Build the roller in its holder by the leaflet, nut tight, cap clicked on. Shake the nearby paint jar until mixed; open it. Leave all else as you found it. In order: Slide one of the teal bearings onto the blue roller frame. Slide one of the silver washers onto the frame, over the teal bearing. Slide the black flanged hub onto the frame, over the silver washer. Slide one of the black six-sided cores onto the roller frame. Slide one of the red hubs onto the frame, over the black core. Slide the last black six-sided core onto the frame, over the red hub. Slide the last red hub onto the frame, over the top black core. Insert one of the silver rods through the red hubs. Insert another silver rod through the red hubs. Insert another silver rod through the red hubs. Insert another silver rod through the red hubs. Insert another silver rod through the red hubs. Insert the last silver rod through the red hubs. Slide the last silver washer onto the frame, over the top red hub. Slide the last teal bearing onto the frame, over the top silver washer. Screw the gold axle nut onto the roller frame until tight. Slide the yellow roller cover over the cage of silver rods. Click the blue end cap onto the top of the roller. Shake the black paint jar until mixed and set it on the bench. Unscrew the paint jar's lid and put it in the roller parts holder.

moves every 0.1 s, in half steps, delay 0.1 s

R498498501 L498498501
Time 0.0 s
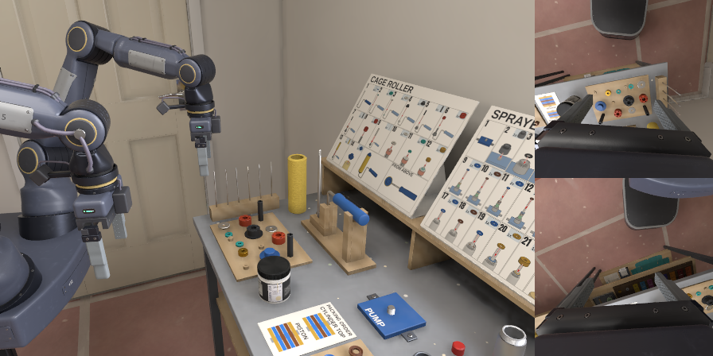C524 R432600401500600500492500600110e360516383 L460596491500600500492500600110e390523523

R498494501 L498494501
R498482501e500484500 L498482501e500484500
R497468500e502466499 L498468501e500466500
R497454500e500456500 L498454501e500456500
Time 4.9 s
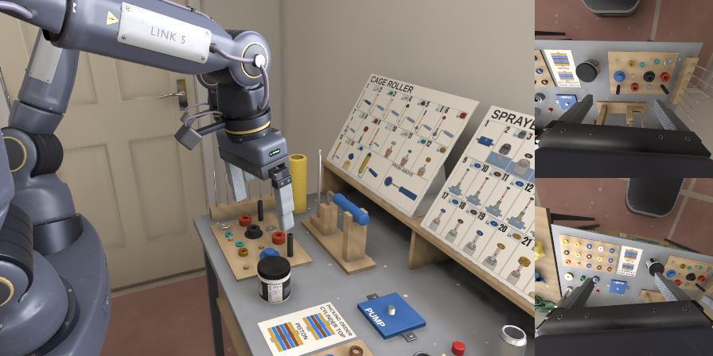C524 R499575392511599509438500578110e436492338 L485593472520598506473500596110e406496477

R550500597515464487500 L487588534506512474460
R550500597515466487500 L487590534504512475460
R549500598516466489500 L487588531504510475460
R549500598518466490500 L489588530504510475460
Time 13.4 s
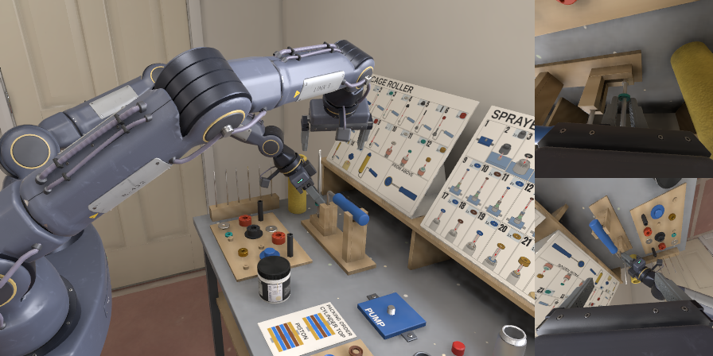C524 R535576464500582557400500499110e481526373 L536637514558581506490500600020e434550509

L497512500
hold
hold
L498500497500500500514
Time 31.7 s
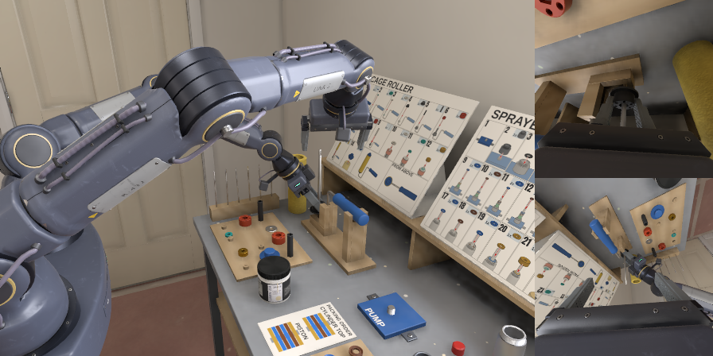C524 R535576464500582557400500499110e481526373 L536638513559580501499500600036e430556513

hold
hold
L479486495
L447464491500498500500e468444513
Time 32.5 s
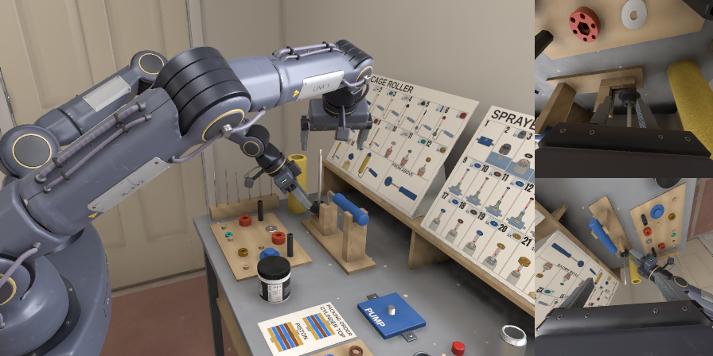C524 R535575464500582557400500499110e481526373 L525632507559581505491500600044e428538509

L470484426498472501483e541428371
L467484421500468500500e532444378
L464482413500464500500e518460400
L466494416500466500500
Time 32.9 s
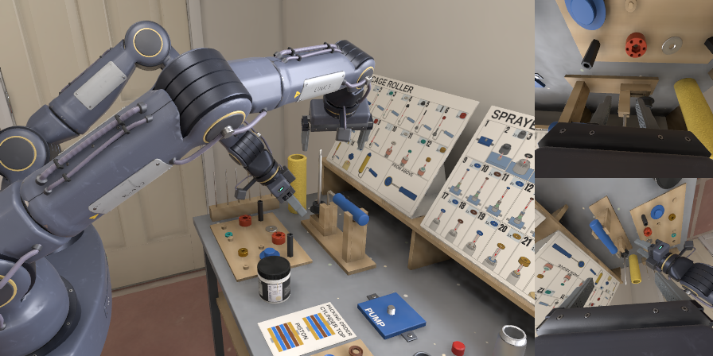C524 R535576464500582557400500499110e481526373 L519629490556581518470500595042e436520481

L470510429500472500500
L478518452500482500500
L491516480500492500500
L498510497
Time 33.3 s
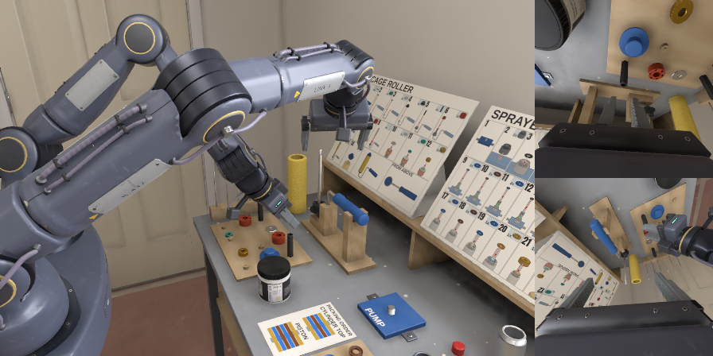C524 R535576464500582557400500499110e481526373 L513630476552580529451500587027e439518469

L498504501
hold
hold
hold
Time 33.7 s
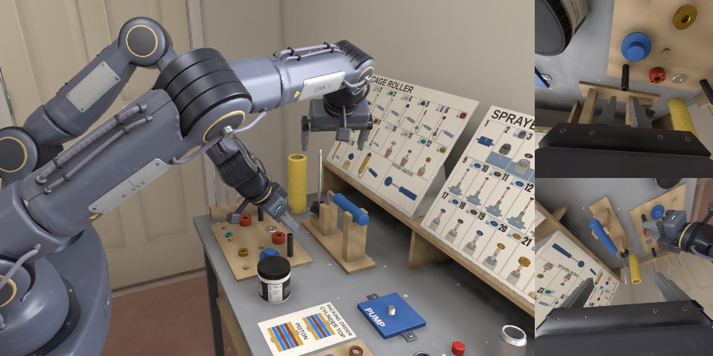C524 R535576464500582557400500499110e481526373 L513631475552581529451500587027e440519468

L497528500498498501500
L497556500
L497550500
L497526500
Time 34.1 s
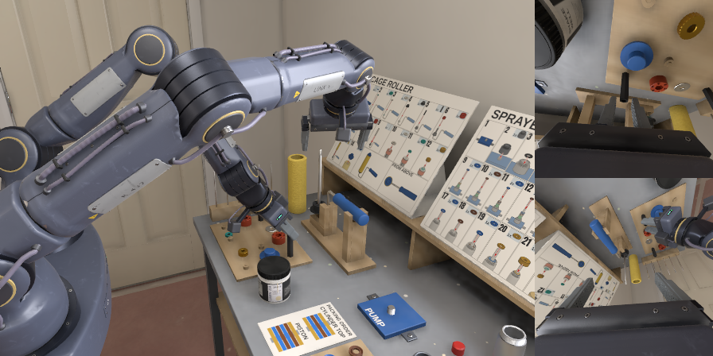C524 R535576464500582557400500499110e481526373 L513639475551581529450500587027e443523468

L497508500
L497502500
hold
L497498500500500500482
hold
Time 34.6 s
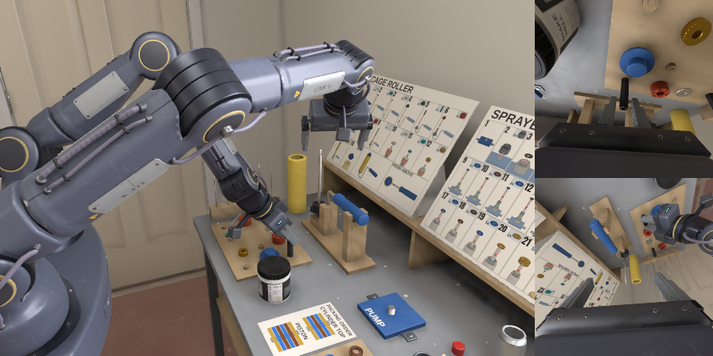C524 R535576464500582557400500499110e481526373 L513641475551581529450500587027e444526469

hold
hold
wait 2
L498492501500500500494
L502460506
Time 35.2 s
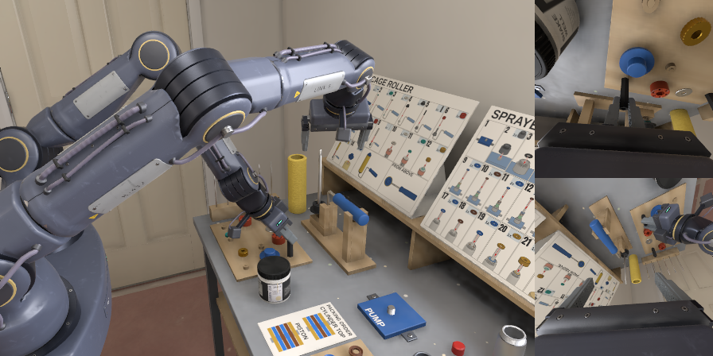C524 R535576464500582557400500499110e481526373 L513641475551581529450500587014e444526469

L505424514
L510410528
L514416541
L520416549
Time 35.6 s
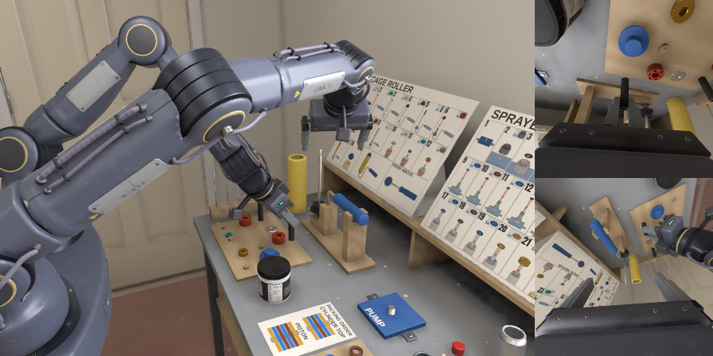C524 R535575464500582557400500499110e481526373 L514628478551581529450500587014e438518470

L519416552
L519414552
L518416551
L519418548
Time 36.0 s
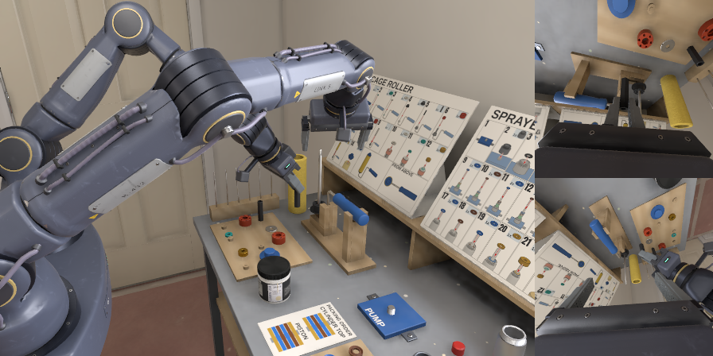C524 R535576464500582557400500499110e481526373 L519610490551581529450500586014e429512480

L519418548
L519418548
L520416549
L522420548
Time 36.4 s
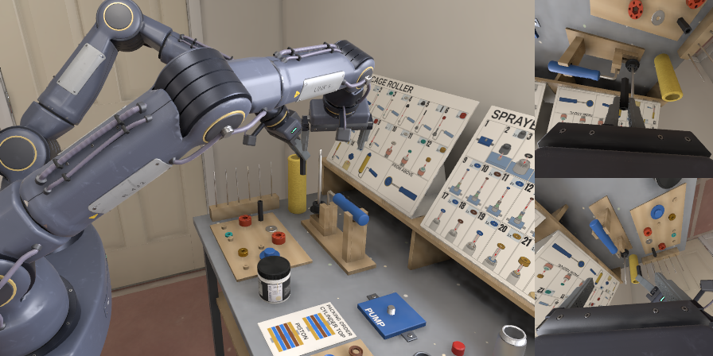C524 R535576464500582557400500499110e481526373 L524592500551581529450500587014e423511487

L527426549502500499500
L542458546
L555488540
L539508524
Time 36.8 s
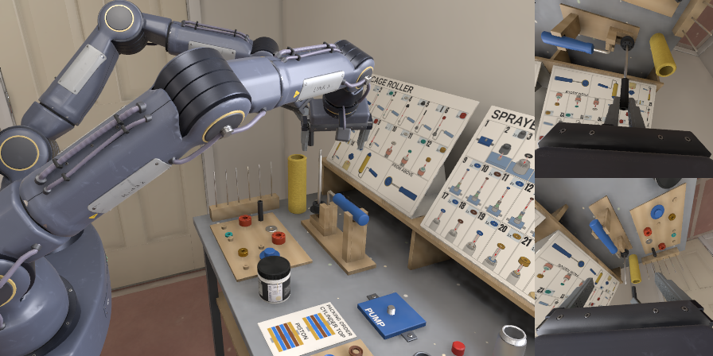C524 R535575464500582557400500499110e481526373 L530578511551581529450500587014e424514491

L512510506
L497504500
hold
hold
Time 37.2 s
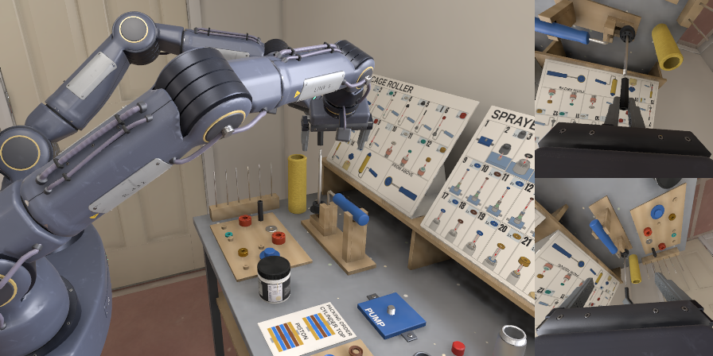C524 R535576464500582557400500499110e481526373 L536579514551581529450500587014e428518491

hold
hold
hold
hold
L500508497e506512508
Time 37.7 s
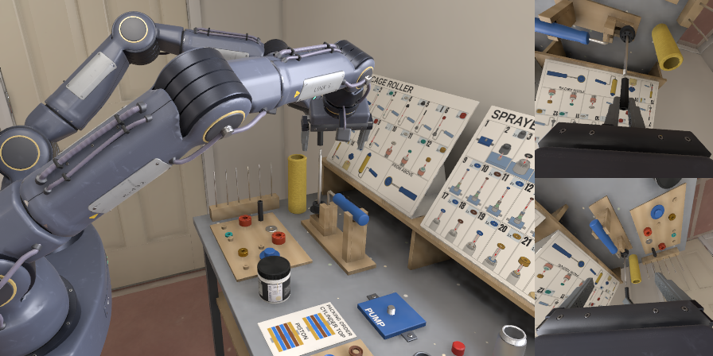C524 R535576464500582557400500499110e481526373 L536580514551581529450500587014e428518491

L500520497
L499526498
L497528500
L497550500
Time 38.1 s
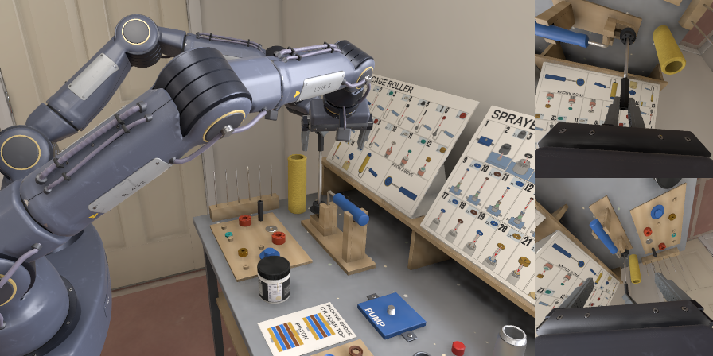C524 R535576464500582557400500499110e481526373 L536584514551581529450500587014e429520492

L497576500
L499588498
L499588498
L498586497
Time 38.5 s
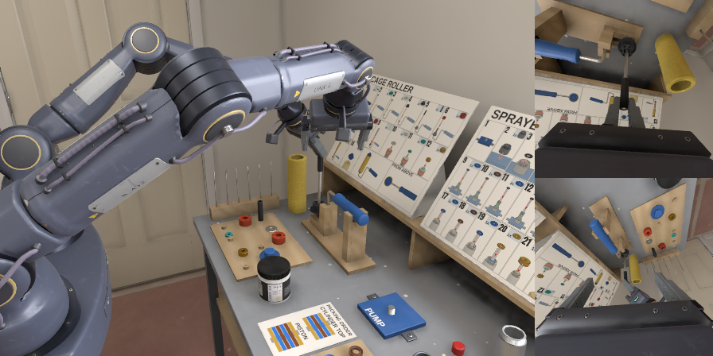C524 R535576464500582557400500499110e481526373 L536601514550581529450500587014e432524493

L498586497
L499584498
L499576498
L499552498
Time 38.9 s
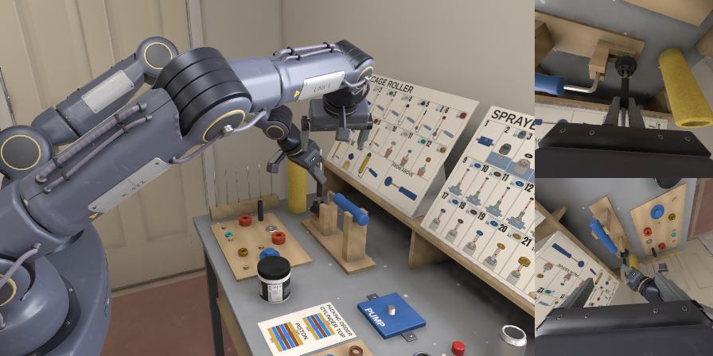C524 R535576464500582557400500499110e481526373 L536620514550581529450500587014e438531492

L498526497500502497500
L499508498
hold
hold
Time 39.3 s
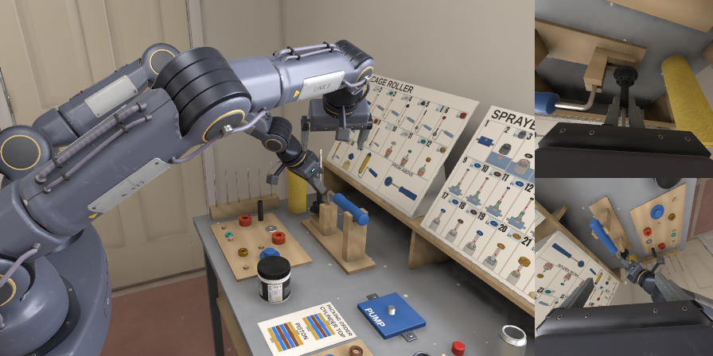C524 R535575464500582557400500499110e481526373 L536625514551581529451500587014e440535491

L499502498500500500515
L499502498500500500508
hold
hold
hold
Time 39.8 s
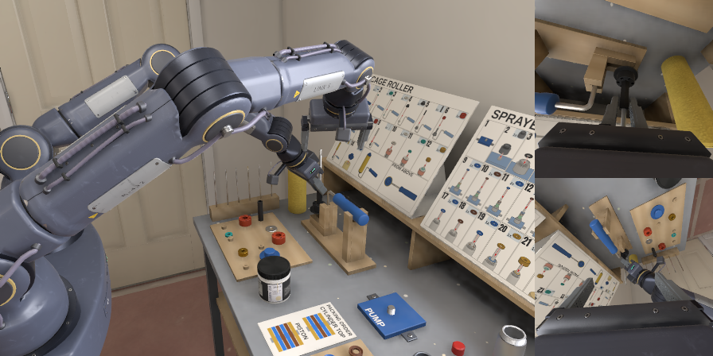C524 R535576464500582557400500499110e481526373 L536626514551581529451500587027e440535491

L497496500
L492492496
L466480480e482468498
L436470461500504500500e467438491
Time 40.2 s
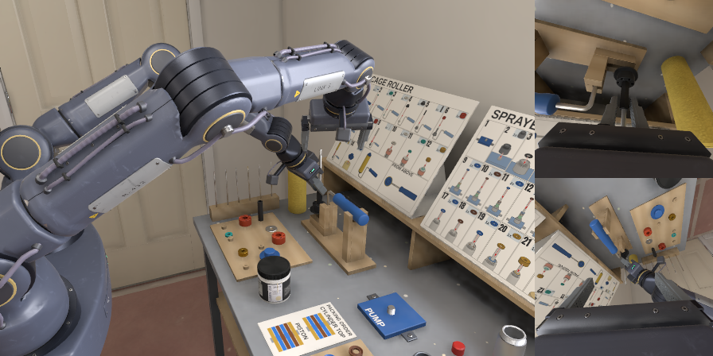C524 R535576464500582557400500499110e481526373 L535625513551581529451500587022e440534491

L424492451500516500500e470438482
L427524448500524500527e486458473
L447532459500520500500
L466522472500514500500
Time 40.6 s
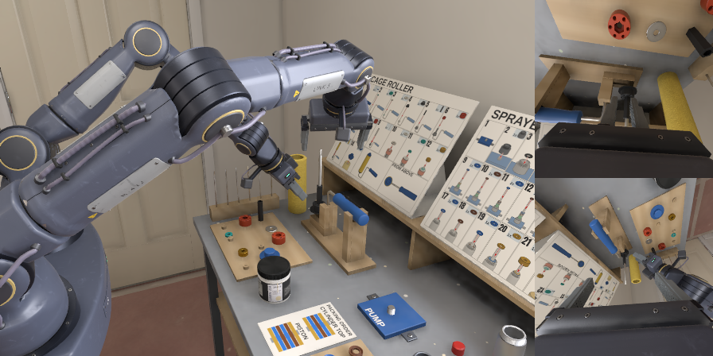C524 R535575464500582557400500499110e481526373 L520626503555581523461500592022e434522487

L475514481500510500500
L473522480500510503500e520498452
L473520480500510503500e533500408
L475514481500508500500e533504401
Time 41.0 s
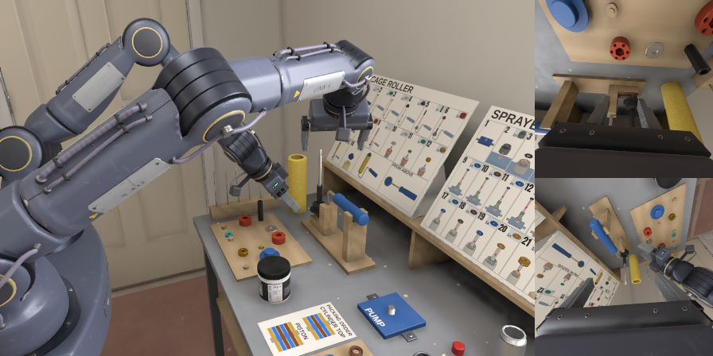C524 R535576464500582557400500499110e481526373 L515630499556581518469500595049e437519477

L473514480500510500500e525510421
L460536474500516500500
L455550468500518500500
L471540479502512499500
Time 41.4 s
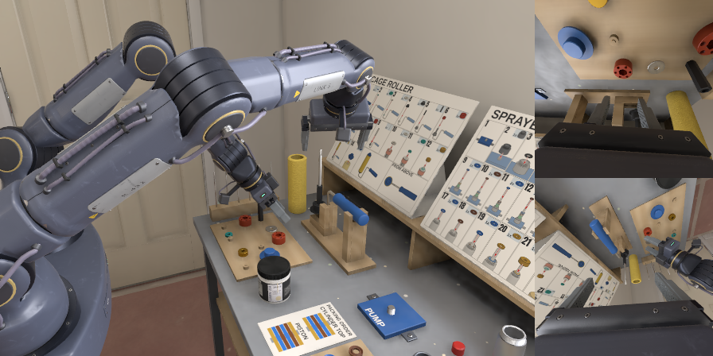C524 R535576464500582557400500499110e481526373 L508636494557581512479500598049e443521458

L489522495
hold
hold
hold
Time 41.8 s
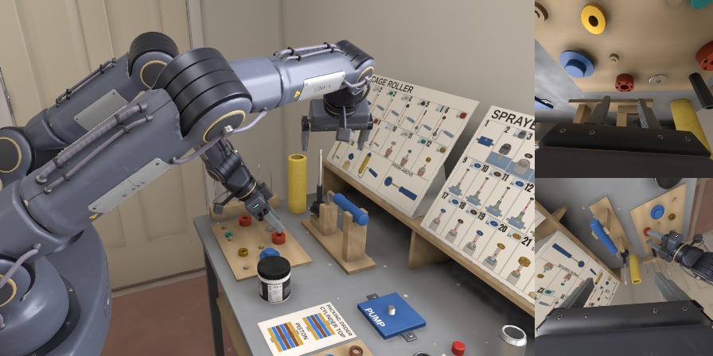C524 R535576464500582557400500499110e481526373 L506641492558581510482500598049e447526453

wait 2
L499530498
L500558497e532560483
L499552498500498500500
L499528498
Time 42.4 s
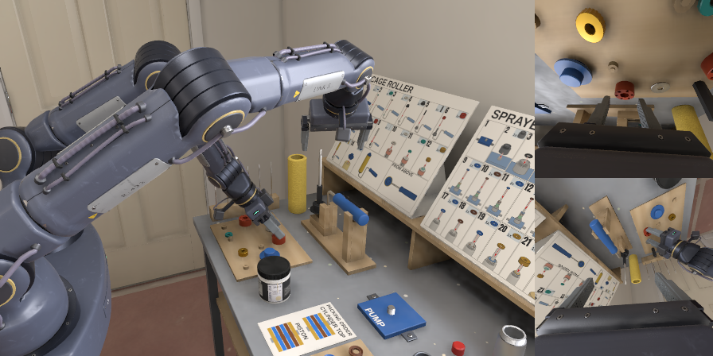C524 R535576464500582557400500499110e481526373 L506647492558581510482500598049e450532451

hold
L497502500
hold
L499498498500500500481
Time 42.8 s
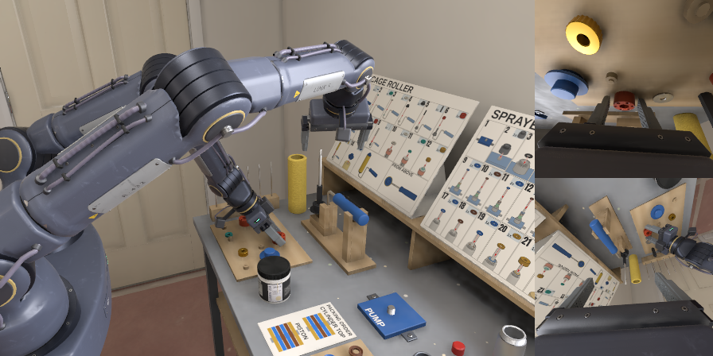C524 R535576464500582557400500499110e481526373 L506651492558581511481500598049e452536450

hold
hold
hold
hold
hold
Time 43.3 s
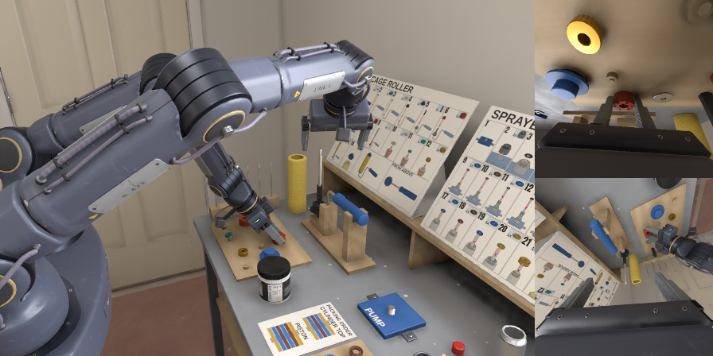C524 R535576464500582557400500499110e481526373 L506651492557581511481500598037e452536450

L500478503
L503440505
L510412510499498498490e459424536
L517408517500496500500e450424554
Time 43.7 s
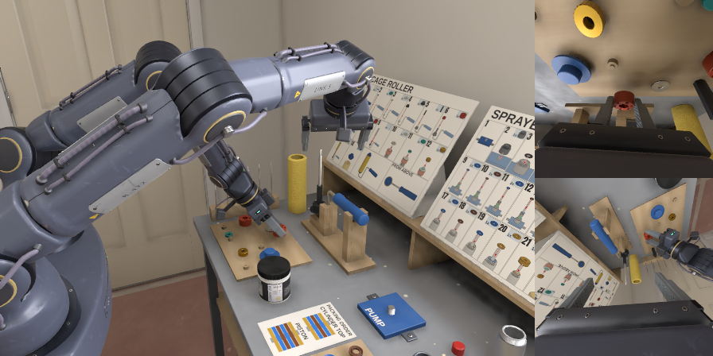C524 R535576464500582557400500499110e481526373 L507642493558581511481500598036e449530452

L522414524500496500500e448436568
L524416527500496500500e459452539
L523416526500496500500e478470486
L523416523500496500500e493486449
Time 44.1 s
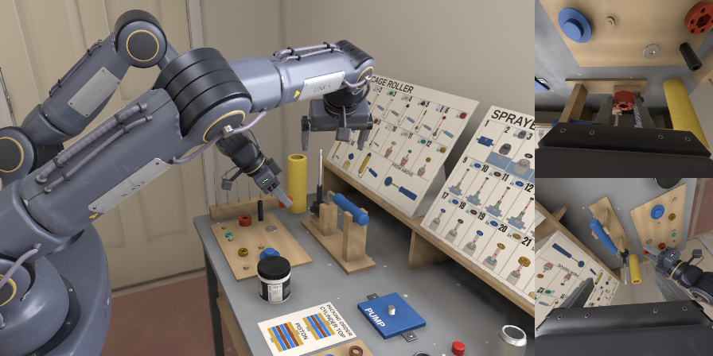C524 R535576464500582557400500499110e481526373 L512624498557581513478500598036e439516462

L524412524500494500500
L523412526
L526410526500494500500
L526412526500494500500
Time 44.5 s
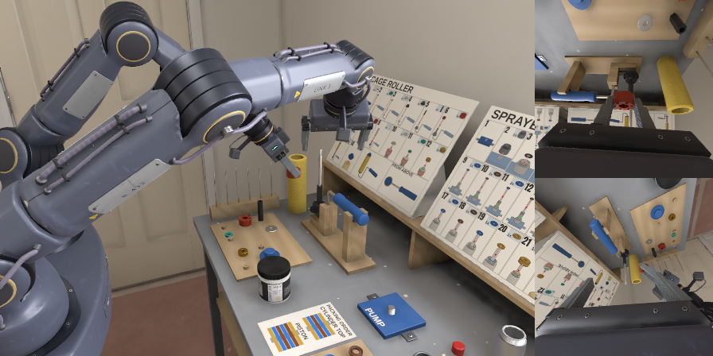C524 R535576464500582557400500499110e481526373 L518604504557581514475500597036e437513452

L528414527500496500500
L534422528502496499500
L546442527502496499500
L563472527
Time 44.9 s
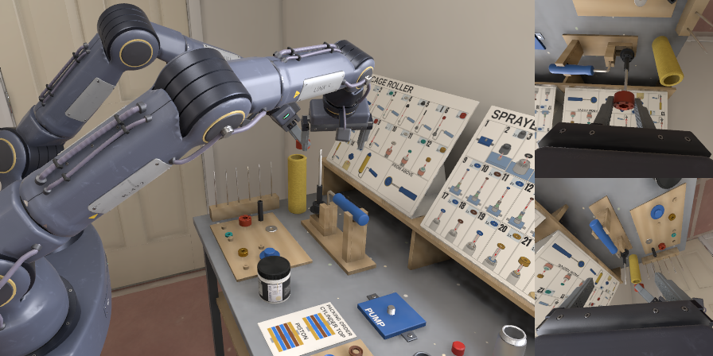C524 R535576464500582557400500499110e481526373 L525587510556581517471500596036e438514448

L562500522
L538512512
L510510503
hold
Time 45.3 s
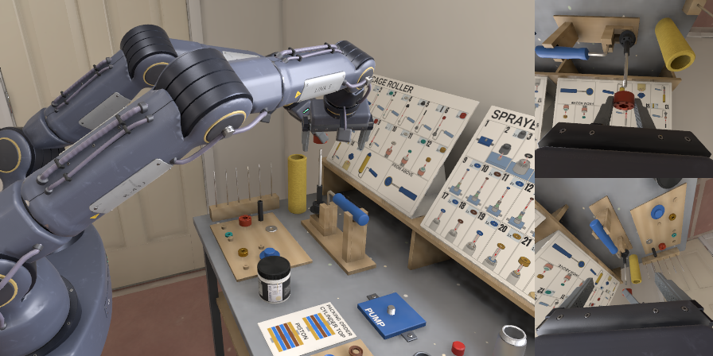C524 R535576464500582557400500499110e481526373 L536587514556581517471500596036e445523452

hold
hold
hold
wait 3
L500512500
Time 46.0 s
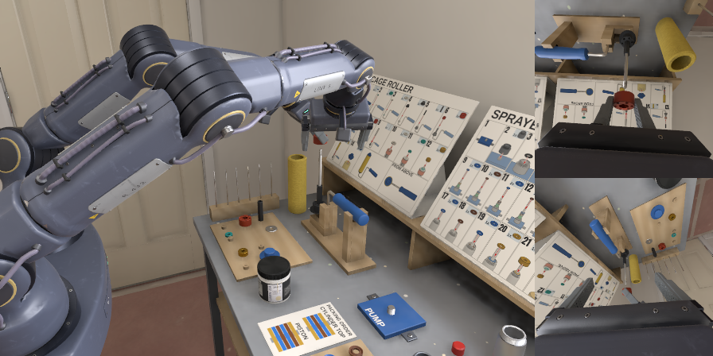C524 R535576464500582557400500499110e481526373 L536588514556581517471500596036e445523452

L500526500
L500528500
L499524498
L499536498
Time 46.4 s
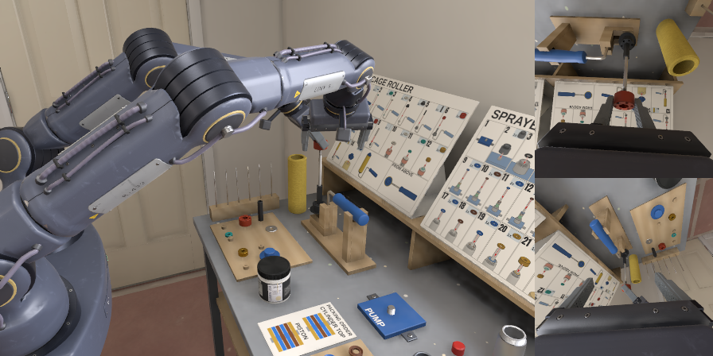C524 R535576464500582557400500499110e481526373 L536592514556581517471500596036e446525453

L497552500
L497572500e516526516
L497584500
L497584500500500500500
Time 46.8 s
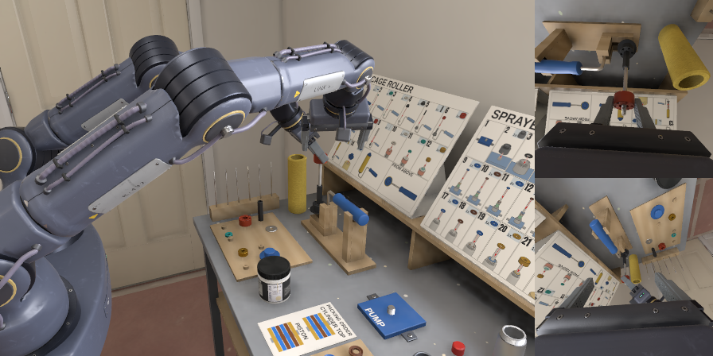C524 R535576464500582557400500499110e481526373 L536604514556581517471500596036e448529454

L498580497
L498556497
L499528498
L499510498
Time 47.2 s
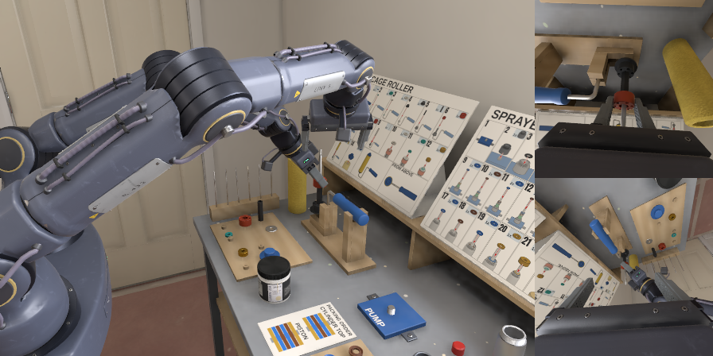C524 R535576464500582557400500499110e481526373 L536620514556581518471500596036e451536457

hold
hold
L499502498498500501514
L499502498500500500508
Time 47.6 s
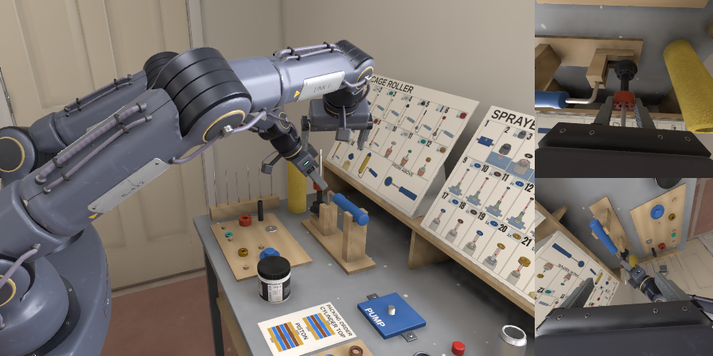C524 R535576464500582557400500499110e481526373 L536621514556581517471500596036e452536457

hold
hold
L493494500
L465478492
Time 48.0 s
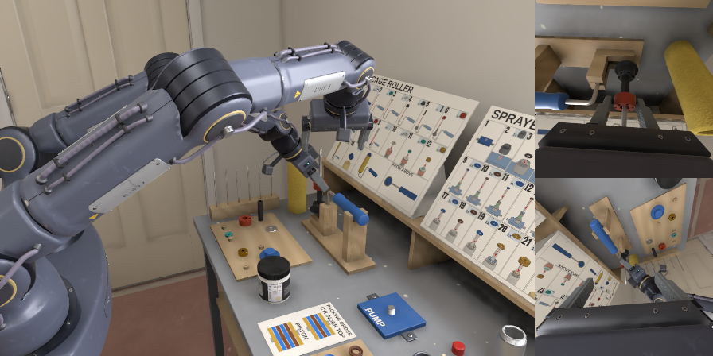C524 R535576464500582557400500499110e481526373 L536622514556581517471500596044e452537457

L435466487
L419478496499494498500
L414504514498490501500
L415520525498490501500e468460542
